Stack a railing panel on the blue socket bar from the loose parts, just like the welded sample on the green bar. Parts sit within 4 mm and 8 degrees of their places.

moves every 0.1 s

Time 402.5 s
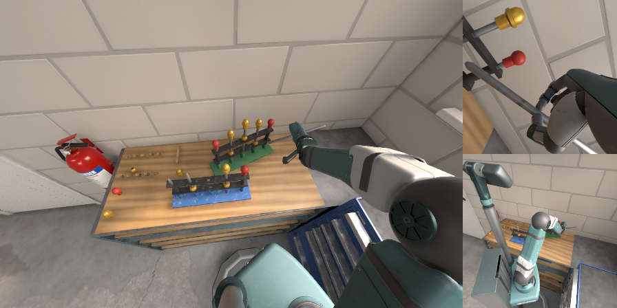C554 R574634371534578552477453585001t517534607i520555608m506545563e557543256 E553554

R455482484504487487500
R453483483504487487500
R451484482505487488500
R450485482506487488500
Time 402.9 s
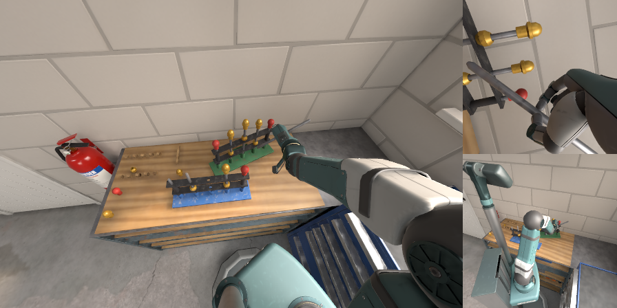C554 R555626364537567564453454575001t518534607i520555608m506545563e552539247 E553554

R449485482506486488500
R449485482506486488500
R450485482506487489500
R450486481507487489500
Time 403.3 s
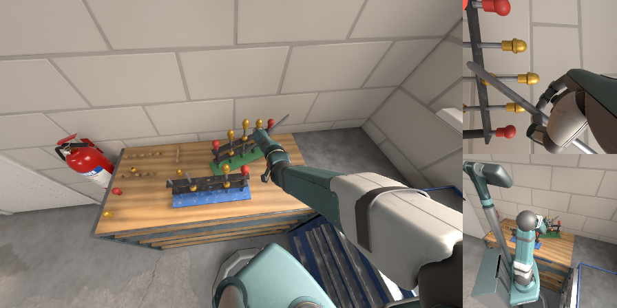C554 R535620356534554577432458560001t518534607i520555608m506545563e548536240 E553554

R450487481507487489500
R450487480507487489500
R450487480508487489500
R450488478509487489500
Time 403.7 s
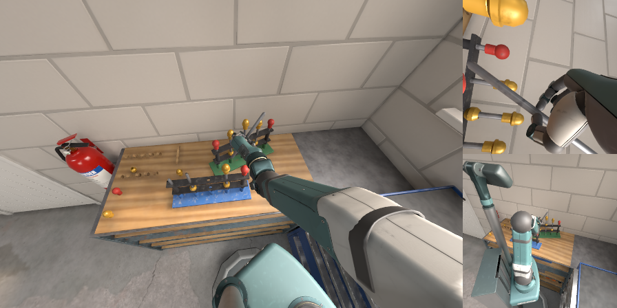C554 R515614348526540588416465541001t518534607i520555608m506545563e545534234 E553554

R451488478509487489500
R451490477509487489500
R452492475508487489500
R455495474508488489500
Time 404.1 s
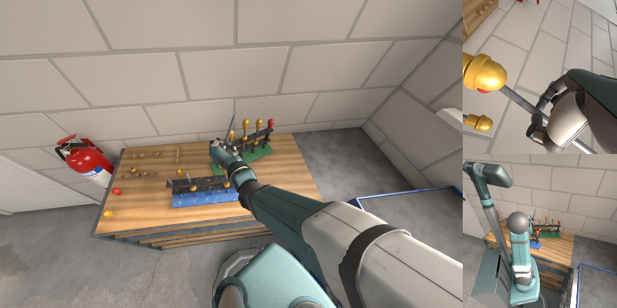C554 R493608338513522597404478518001t518534607i520555608m506545563e543534230 E553554

R461499472507489489500
R467504470506489489500
R472507470505490490500
R478508474504492492500
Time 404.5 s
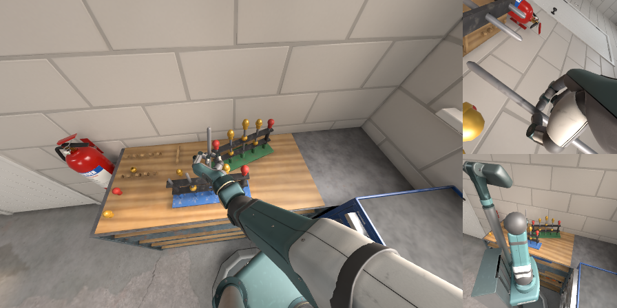C554 R480610326502512599400492503001t518534607i520555608m506545563e541534228 E553554

R484509481503494493500
R490511489502496496500
R495511495
R498508498
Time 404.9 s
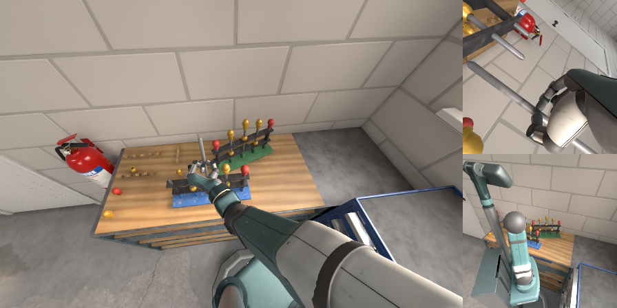C554 R477613322498510600400497499001t518534607i520555608m506545563e539534229 E553554

hold
hold
hold
R499503500499500497500
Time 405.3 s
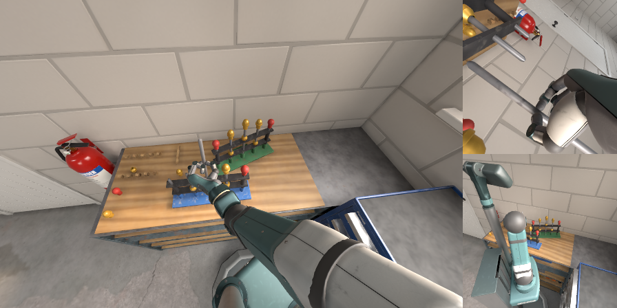C554 R476614322498510599400497498001t518534607i520555608m506545563e539534230 E553554

R498506500498499496500
R498508500498499496500
R499509500
R500511500499500499500
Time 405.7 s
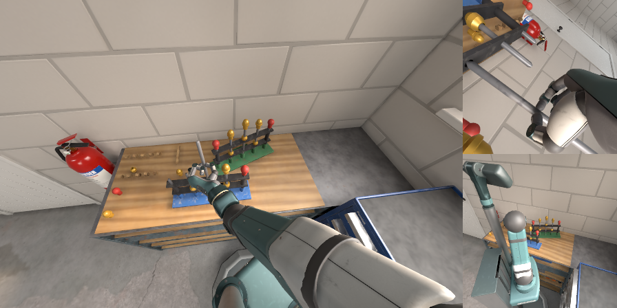C554 R476618322498512599400502498001t518534607i520555608m506545563e537535231 E553554

R500511500t502507496
R499512500500500498500
R498516499500499495500
R495522499501498492500
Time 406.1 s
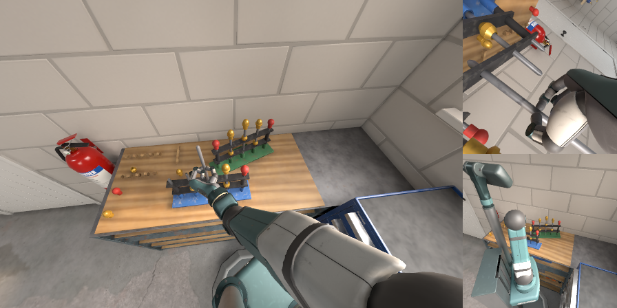C554 R475625322497512599400506497001t519534606i520555608m506545563e534536235 E553554

R494526499501497489500
R495525499501497490500
R497522499500498492500
R499517499
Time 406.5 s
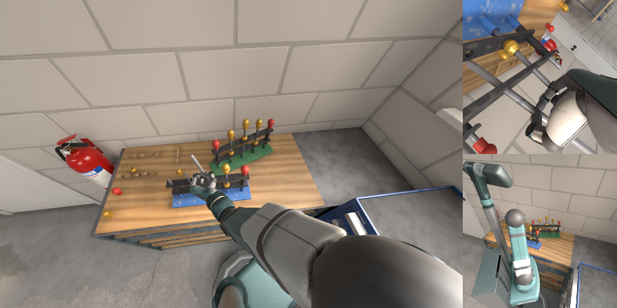C554 R473635322496511599402519493001t519534606i520555608m506545563e529540241 E553554

R501512500
R501506500
hold
hold
R501501500500500500500t500504499i500496498
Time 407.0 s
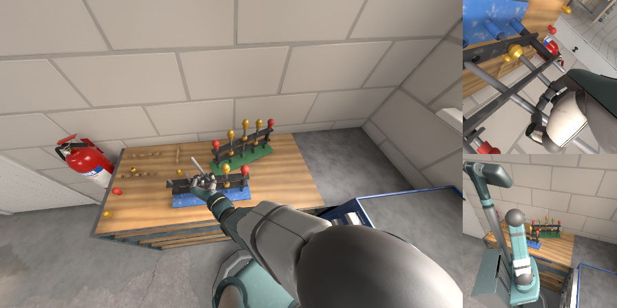C554 R473637322496512599402520494001t519534606i520555608m506545563e527541243 E553554

Rt501500500i500499500
Rt500498500i500502500
R500501500t500495501i500504500
Rt499491499i499511499m500499503
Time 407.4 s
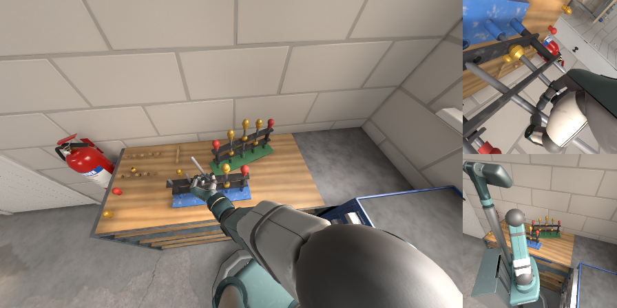C554 R473637322496512599402520494004t519532607i520557608m506545563e527541244 E553554

Rt499493500m500499506
Rt499498500i498507500m500500507
Ri499502500m500500506
R500495500i499500500m500500506
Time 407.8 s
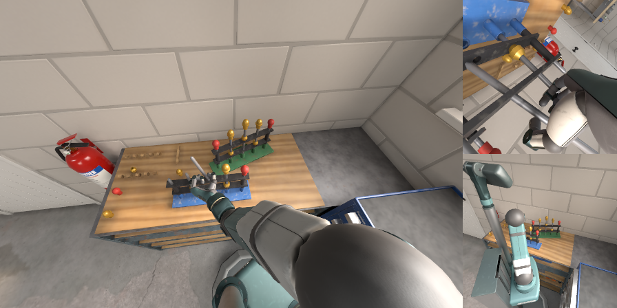C554 R473637322496512599402520494014t518527607i518567608m506544570e527541244 E553554

R498487500
R497480500501500501500
R496475501501500502500
R496475501501500502500m500500501
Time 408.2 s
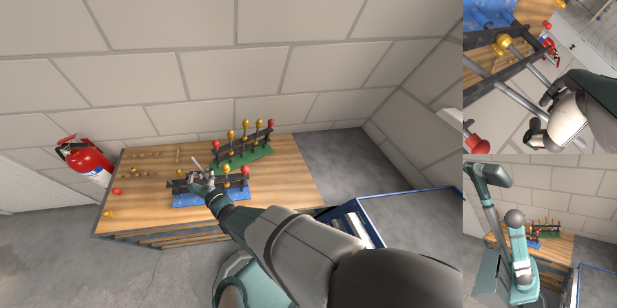C554 R472629322495510599402518493013t518527607i517566608m506544574e530538239 E553554

R497478501
R498485500
hold
hold
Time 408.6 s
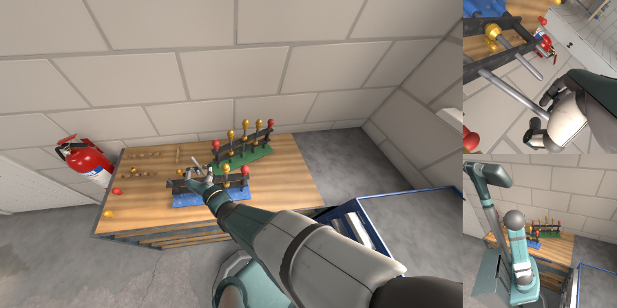C554 R471623322495510599402517493013t518527607i517566608m506543574e534536234 E553554

hold
R498499501
R497499502500500500500t500505499i500495500
hold
Ri501495500
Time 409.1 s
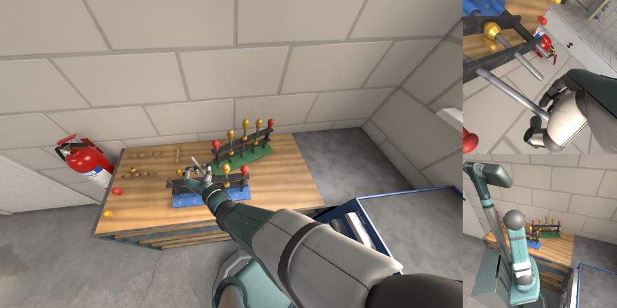C554 R471623323495510599402517493008t518530606i518563608m506543574e534536235 E553554

R500499500t500502500i501495500
Ri501495500
Rt500502500i500495500
Rt500503500i500495500
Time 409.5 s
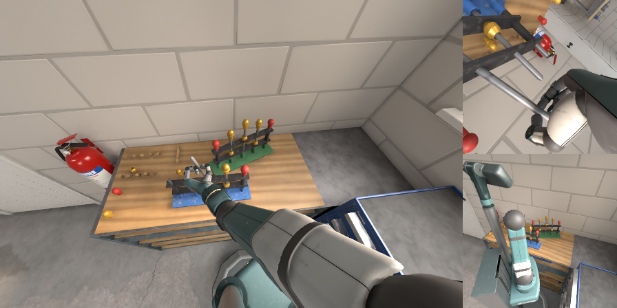C554 R470623323495510599402517493003t518533606i519558608m506543574e534536235 E553554

Rt500499500i500499500
Rt500502499i500497498m500500499
Rt500505497i501495496m500500497
Rt501507496i502493495
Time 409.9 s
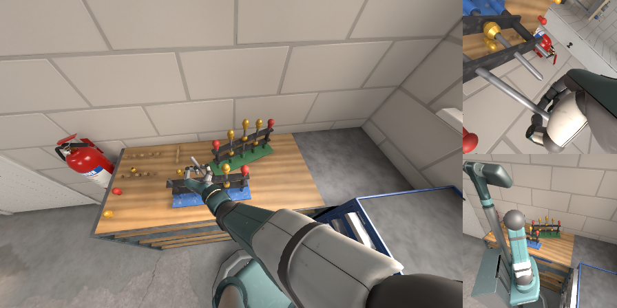C554 R470623323495510599402517493002t518533606i519556608m507543573e534536235 E553554

Rm500500497
Rt501507497i501493497m500500497
Rm500500497
Rm500500497
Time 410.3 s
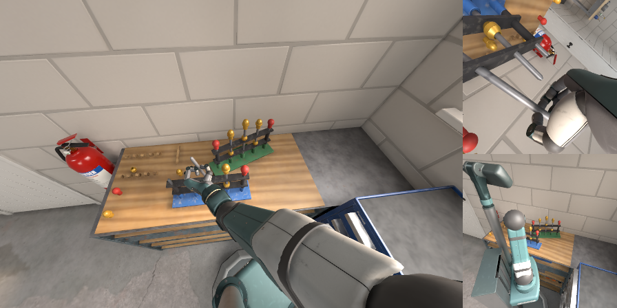C554 R470623323495510599402517493000t518535605i519556607m507544569e534536235 E553554

Rm500500497
hold
R500497500500500501500m500500497
R500494500500500502500
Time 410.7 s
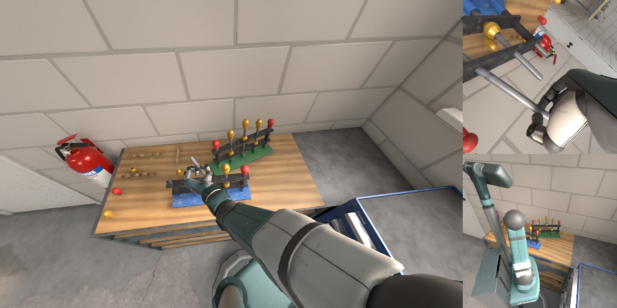C554 R470623323495510599402517493000t518535606i519556608m507544566e534536235 E553554

R501494500500501503500m500500497
R503496500500501504500
R504498500500501504500
R504498500500501504500m500501499
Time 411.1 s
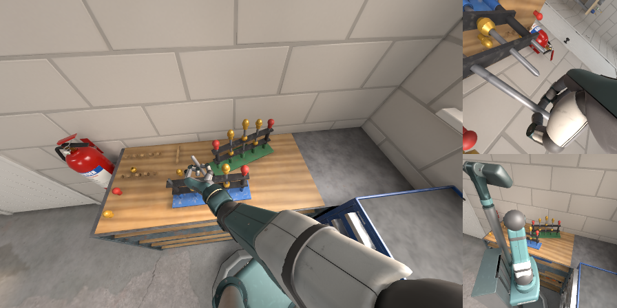C554 R471621323495510599401512494000t518535606i519556608m507544563e534536234 E553554

R505499500500501504500
R505499500500501505500
R505499500500502505500
R505498500500501505500
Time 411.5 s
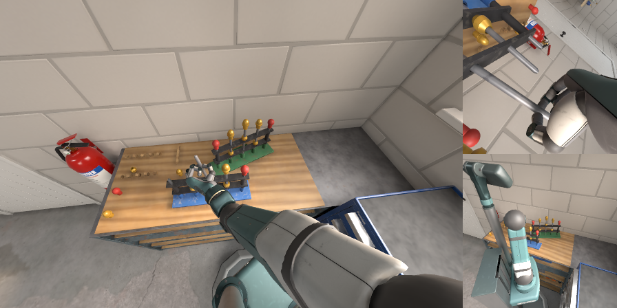C554 R473621323497510599400505496001t518535606i519556608m507545563e534536235 E553554

R506498500500502505500
R506499500500502505500
R505502500500501505500
R504504500500501504500
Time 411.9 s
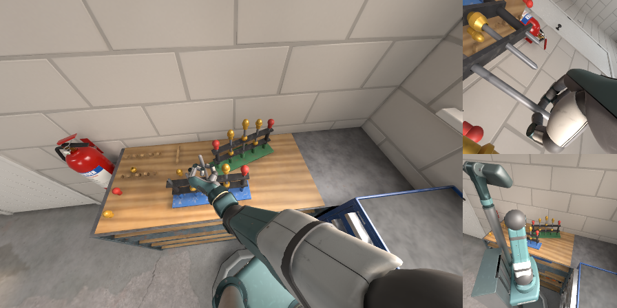C554 R475621323498510599400498498001t518535606i519556608m507545563e534537236 E553554

R503507500500501503500
R502510500
R501513500
R500516500
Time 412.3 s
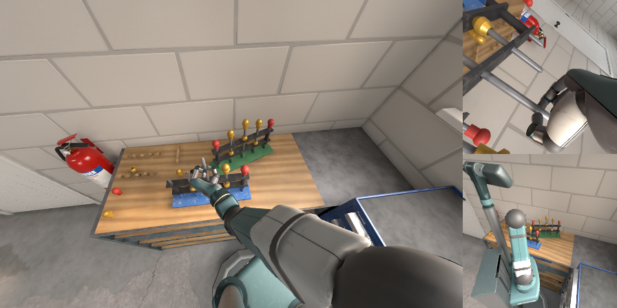C554 R476625323498510599400495499001t518535606i519556608m507545563e531538240 E553554

R500516500
R500514500
R501512500
R501512500
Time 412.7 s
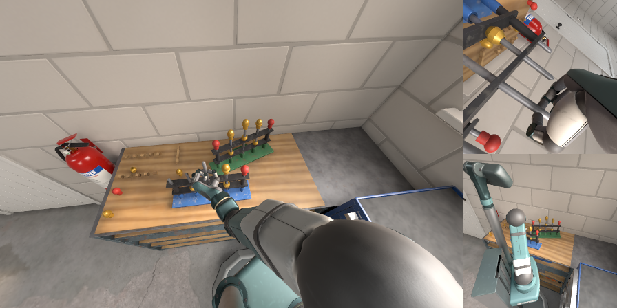C554 R476631323499510600400495499001t518535606i519556608m507545563e527542245 E553554

R500516500
R500519500
R500517500
R500513499
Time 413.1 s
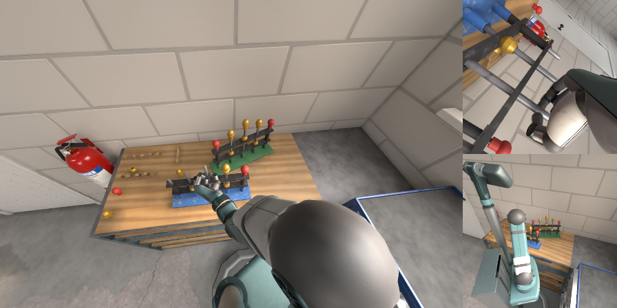C554 R476639323499510600400495499001t518535606i519556608m507545563e523546251 E553554

R500507499
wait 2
Rt500504498i501494497
Rt500502499i500498499
Rt500499500i500501500
Rt500497500i500503500
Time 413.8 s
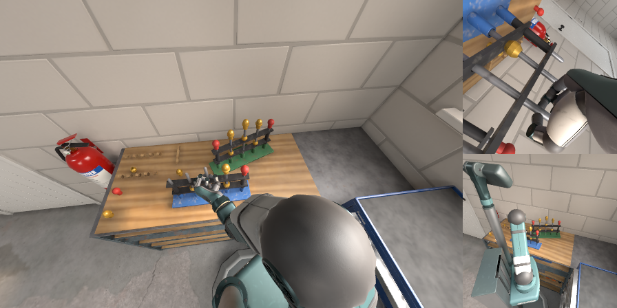C554 R476640323499510600400495499002t518534606i518557608m507545563e521547252 E553554

Rt500494500i500505500
Rt500491500i499510499m500499505
Rt500494501i499508500m500498507
Rt500498501i499505500m500498508
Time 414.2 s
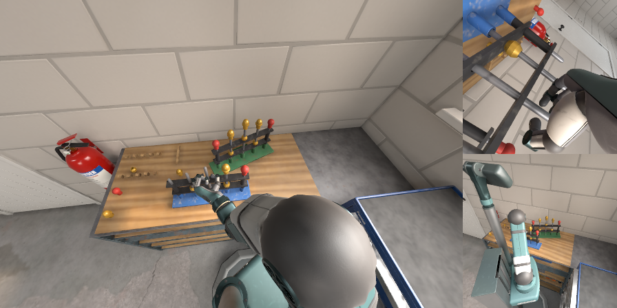C554 R476640323499510600400495499014t518526606i518566607m507543568e521547252 E553554

R500499500m500500506
R500492500m500501504
R501484500m500501503
R501479499
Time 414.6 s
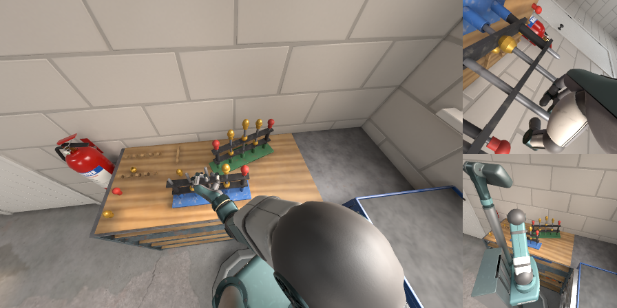C554 R476636323499510600400495499014t518527607i517567608m507543573e523545250 E553554

R500476499
R500475500
R500475500
R500471500
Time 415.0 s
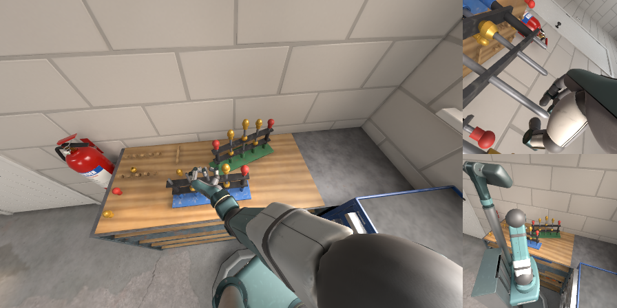C554 R476627323499510600400495499014t518527607i517567608m507543574e530539241 E553554

R500467500
R502464500
R504464501498501501500
R511470503495503503500
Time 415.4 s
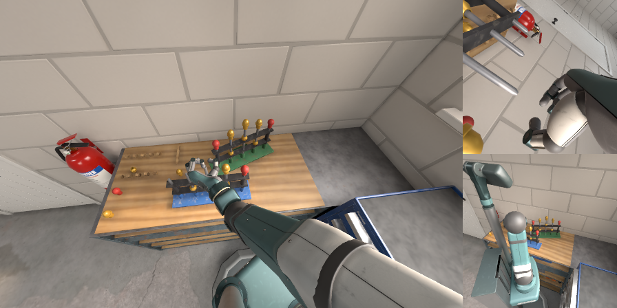C554 R477613324499511599400495500014t518527607i517567608m507543574e539534229 E553554

R519477506491505505500
R525486508488507507500
R529492510487509508500
R531497510486510509500
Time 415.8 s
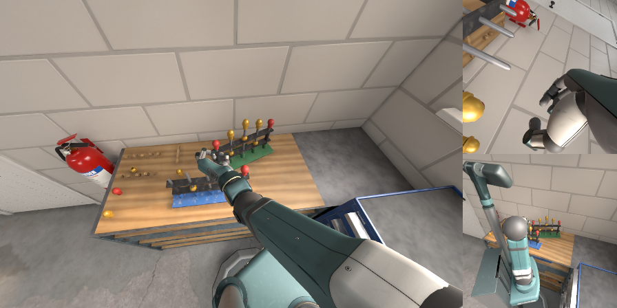C554 R488606327508529595402485513014t518527607i517567608m507543574e547532220 E553554

R531499510487510509500
R531501510487511510500
R531503511488511510500
R531503511488511509500
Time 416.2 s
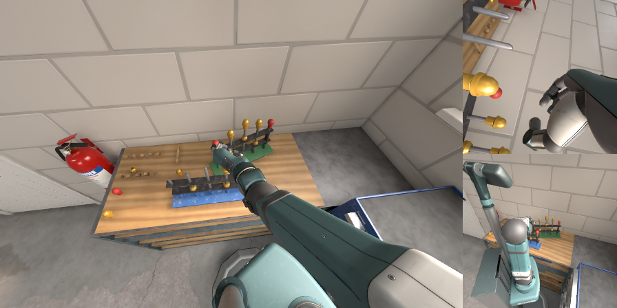C554 R499608330515546588407477528014t518527607i517567608m507543574e550532216 E553554

R531504510488512509500
R530503509489512510500
R529503509489512510500
R529503509489512510500
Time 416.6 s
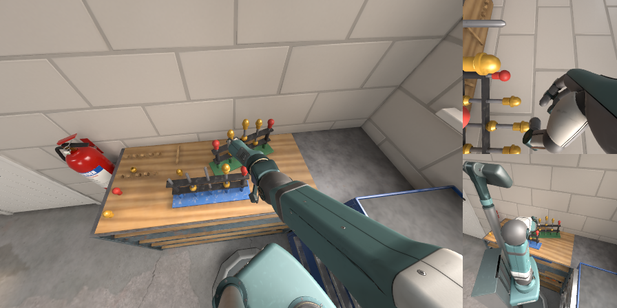C554 R511610334521562575417470548014t518527607i517567608m507543574e551532215 E553554

R529504507489512510500
R529504505489512509500
R528505503489512509500
R527505502489512509500
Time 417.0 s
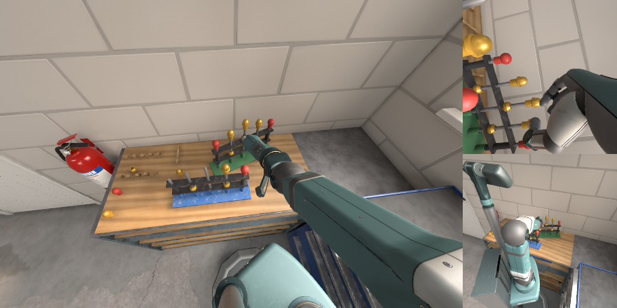C554 R524613335523578558434469568014t518527607i517567608m507543574e551532214 E553554

R526506502488512508500
R526507501488512508500
R526507501489513508500
R527507501489513508500
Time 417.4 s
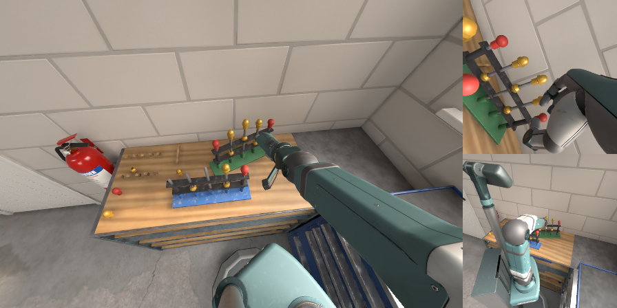C554 R533616335522588542449474582014t518527607i517567608m507543574e551532215 E553554

R526506502489513508500
R524507501490513508500
R522506501492512507500
R518504501494509504500
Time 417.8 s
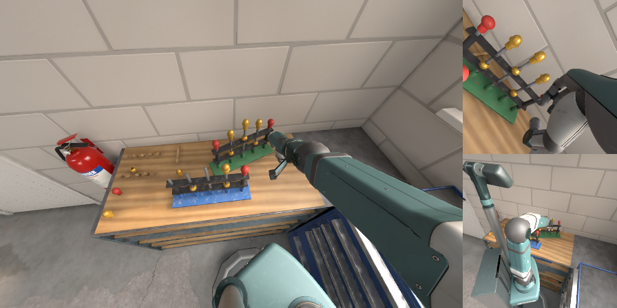C554 R542619335518595525468482593014t518527607i517567608m507543574e551532218 E553554

R512503501496506503500
R507502500
hold
hold
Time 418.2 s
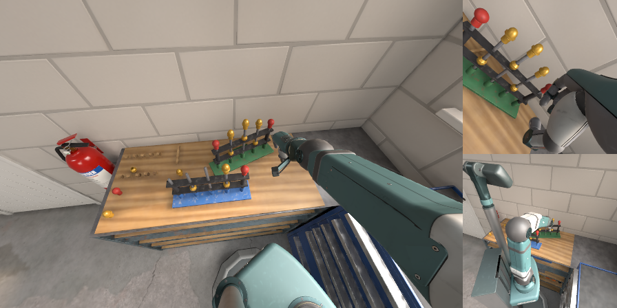C554 R545620335517597520473485595014t518527607i517567608m507543574e551532220 E553554

hold
hold
B500500493
B500500480
B500500464
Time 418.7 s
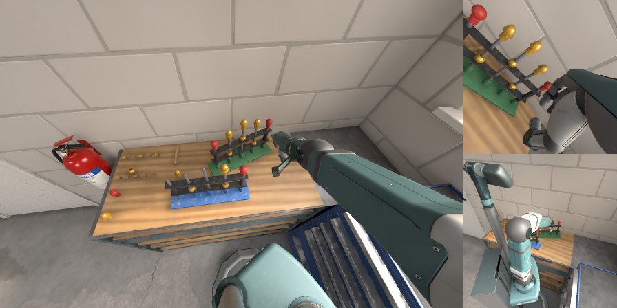C554 R545620335517596520473485595014t518527607i517567608m507543574e551532220 E553554

R501500500 B500500450
B500500439
R501500500 B500500431
B500500427
